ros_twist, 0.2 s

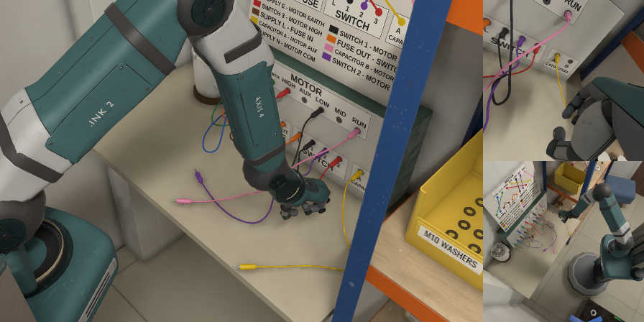R 439 -331 902, 8 10 -99, 59 -80 -4, 8, tips 18 30 107, 18 64 108, 6 43 74. Base. Camera -258 -393 1717, 69 19 -70, 27 -96 1

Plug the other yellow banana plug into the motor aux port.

twist: {linear: {x: -0.106, y: 0.078, z: -0.009}, angular: {x: -0.96, y: 0.55, z: 1.46}}
gripper: {position: 0.008}
thumb: {thumb_x: 0.000, thumb_y: 0.000, thumb_z: 0.000}
index: {index_x: 0.000, index_y: 0.000, index_z: 0.000}
middle: {middle_x: 0.000, middle_y: 0.000, middle_z: 0.000}
cmd_vel: {linear: {x: 0.000, y: 0.000}, angular: {z: 0.00}}
